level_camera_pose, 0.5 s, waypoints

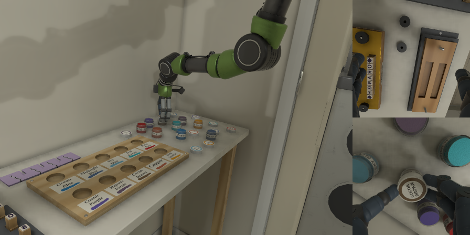R -30 343 1049, 0 100 -2, 30 -2 -96, 31, tips 0 -24 143, 12 24 146, -12 24 145. L -459 260 158, 10 99 3, 86 -7 -50, 126, tips 0 75 145, 12 -74 147, -12 -74 147. Base. Camera 378, 3 31 95, 100 -8 0
R493586512500600498530498404031t500500500i500500500m500500500 L385565289510599503586493450126t500500500i500500500m500500500 B500500500

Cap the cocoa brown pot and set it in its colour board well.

R491575504500600498529498404017t500522493i500480494m500481494 L385565290510599503586493450126
